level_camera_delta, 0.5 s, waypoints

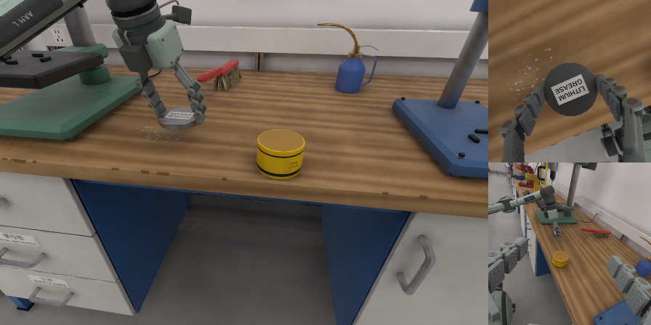R 290 -48 205, -77 21 60, 61 0 79, 116. L -126 197 460, 12 94 32, 93 0 -37, 80. Camera 267, 0 57 82, 100 0 0

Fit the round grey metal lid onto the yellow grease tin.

R500501500 L585462448500513499490
